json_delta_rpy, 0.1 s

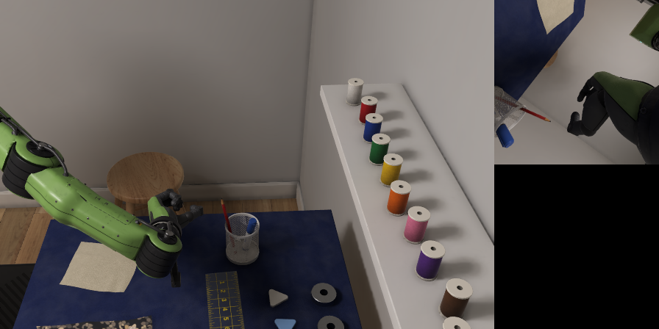R 312 -647 208, 98 8 -17, -11 98 -17, 15, tips 17 26 107, 18 68 108, 7 44 74, -10 40 66. Camera -244 -1318 980, 59 53 -61, 67 -74 0

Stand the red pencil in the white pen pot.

{"arm": {"position": {"x": -2.9, "y": 0.9, "z": 1.6}, "rotation": {"roll": 0.2, "pitch": 0.1, "yaw": 0.9}}}
